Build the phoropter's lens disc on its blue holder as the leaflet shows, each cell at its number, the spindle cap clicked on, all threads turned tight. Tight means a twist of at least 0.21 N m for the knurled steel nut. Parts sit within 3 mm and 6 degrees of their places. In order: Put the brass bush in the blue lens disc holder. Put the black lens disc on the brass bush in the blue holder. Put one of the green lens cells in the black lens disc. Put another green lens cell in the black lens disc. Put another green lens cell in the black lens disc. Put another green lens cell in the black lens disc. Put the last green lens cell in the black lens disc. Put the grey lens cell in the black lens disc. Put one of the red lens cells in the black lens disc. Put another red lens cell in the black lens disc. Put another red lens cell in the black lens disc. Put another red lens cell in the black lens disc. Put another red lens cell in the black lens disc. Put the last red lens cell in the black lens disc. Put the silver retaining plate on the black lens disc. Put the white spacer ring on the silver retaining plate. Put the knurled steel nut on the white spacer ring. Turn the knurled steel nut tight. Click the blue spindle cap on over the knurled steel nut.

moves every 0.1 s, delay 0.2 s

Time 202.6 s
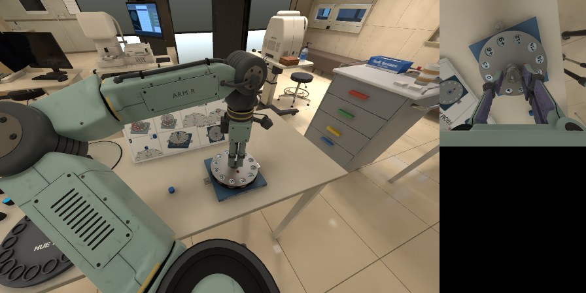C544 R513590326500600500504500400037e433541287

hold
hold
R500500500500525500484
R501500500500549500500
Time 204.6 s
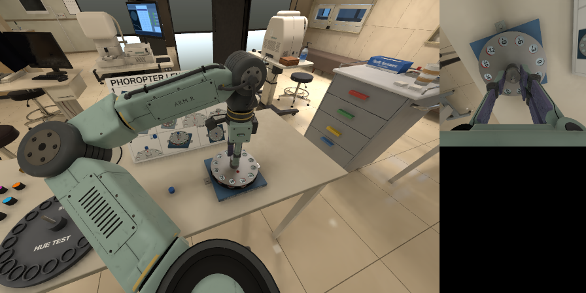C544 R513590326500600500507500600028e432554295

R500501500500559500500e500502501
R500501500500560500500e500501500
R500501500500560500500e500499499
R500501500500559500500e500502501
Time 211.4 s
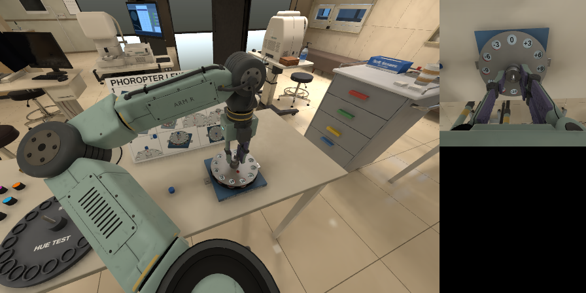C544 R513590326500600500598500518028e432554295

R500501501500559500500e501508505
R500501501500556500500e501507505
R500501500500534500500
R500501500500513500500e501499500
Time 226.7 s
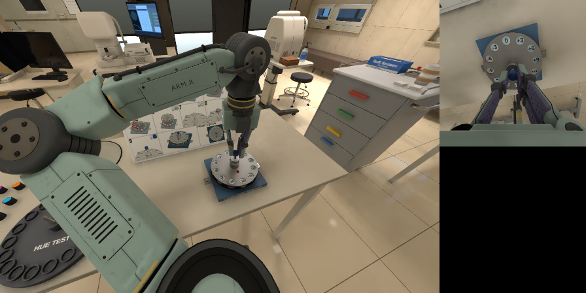C544 R513583326500600500600500509016e433545291

hold
hold
hold
R500502500
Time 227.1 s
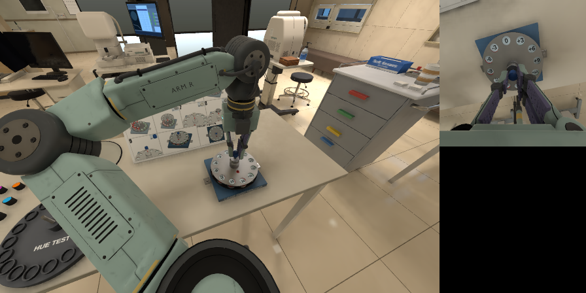C544 R513584326500600500600500509016e433545291

R500505500
R500506500
R500505500
R500507500
R500507499
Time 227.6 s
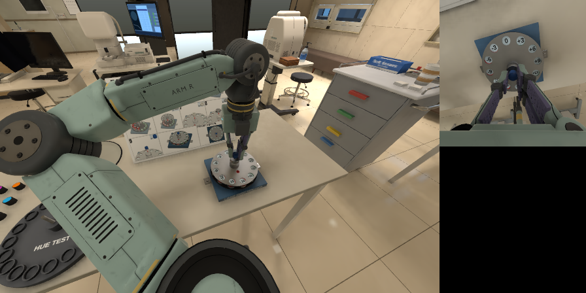C544 R513585326500600500600500509016e433546292

hold
hold
R501505500
R501502500
R500500499e500497498
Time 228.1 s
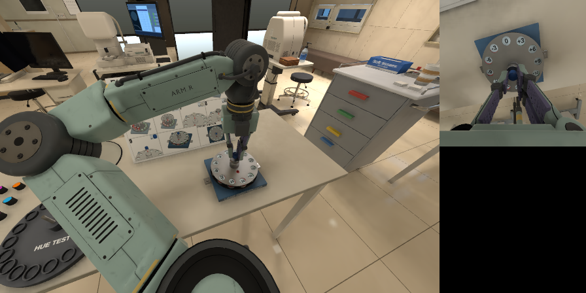C544 R513585326500600501600500509016e433547292

R500498499
hold
hold
hold
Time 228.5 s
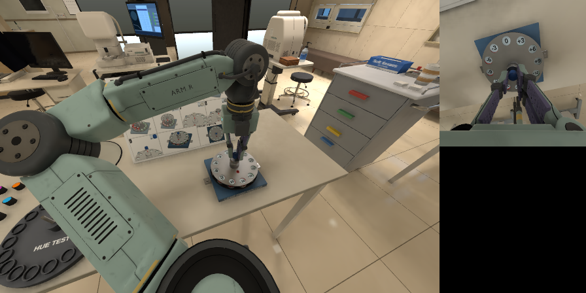C544 R513585326500600500600500509016e433546291

hold
R501499499
hold
hold
R500500499500500500520
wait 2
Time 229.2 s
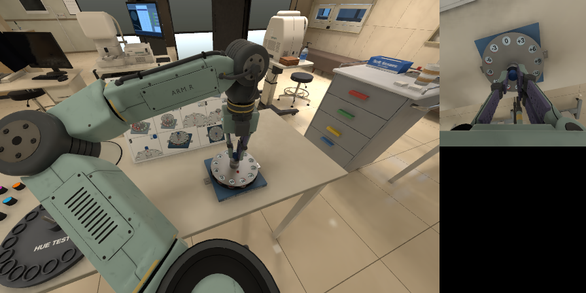C544 R513585326500600500600500509016e433546291

hold
hold
hold
hold
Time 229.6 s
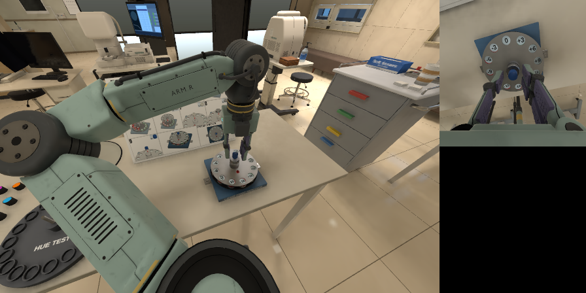C544 R513585326500600500600500509036e433546291

hold
R500489499
R499480494
R497480478e497491487
R494486462e490493478
R493490451e486497474
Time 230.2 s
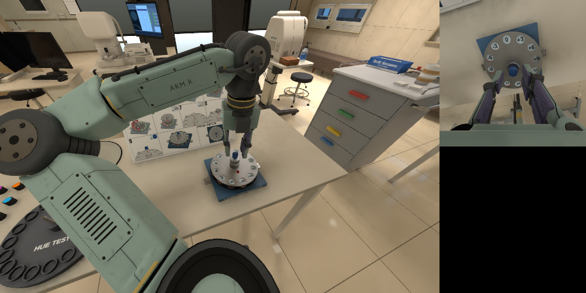C544 R513581325500600500600500509036e433545291

R492494448e486501474
R493497455e488502478
R494498464e491502483
R496499475e494501489
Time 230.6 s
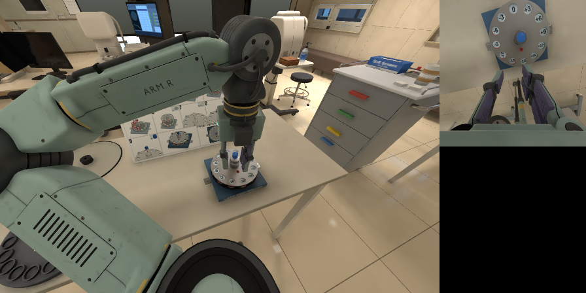C544 R510576306500600501600500509036e428543280

R498500485e497501494
R499500494
R500500498
hold
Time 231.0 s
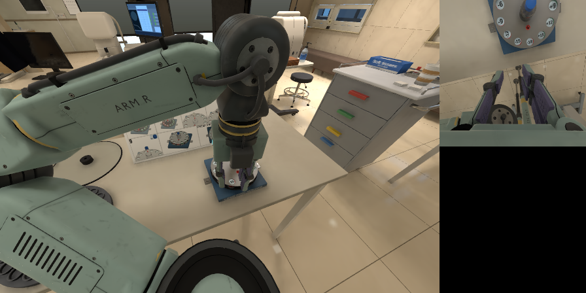C544 R508576295500600501600500509036e425544275

hold
hold
hold
hold
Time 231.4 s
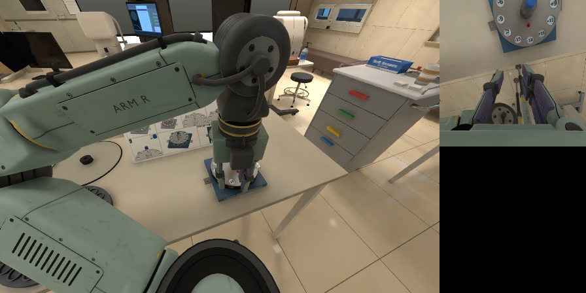C544 R508575294500600500600500509036e425543275

hold
hold
hold
hold
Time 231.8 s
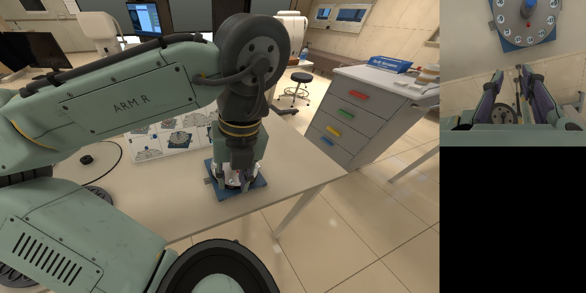C544 R508575294500600500600500509036e425543275

done
